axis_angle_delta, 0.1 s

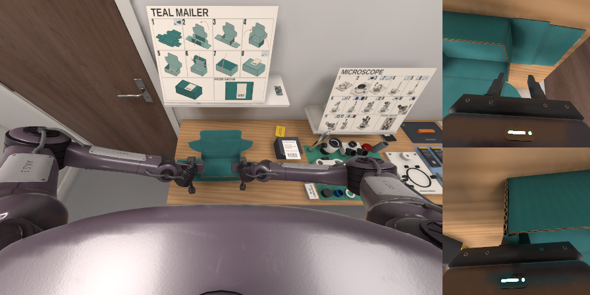R 450 -104 22, 55 1 -83, -2 100 0, 9. L 426 128 91, 61 -1 -79, 0 100 -2, 50. Base. Head 0 60. Camera 119 0 772, 50 0 -87, 0 -100 0

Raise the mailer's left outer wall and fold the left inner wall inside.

right position: 0.2 0.0 -0.7; rotation: 0.18 -0.98 -0.10 1.6; gripper: 0.9
left position: -0.1 3.4 -0.1; rotation: -0.07 1.00 -0.03 13.6
base: 0.0 0.0 0.0
head: -0.1 0.0
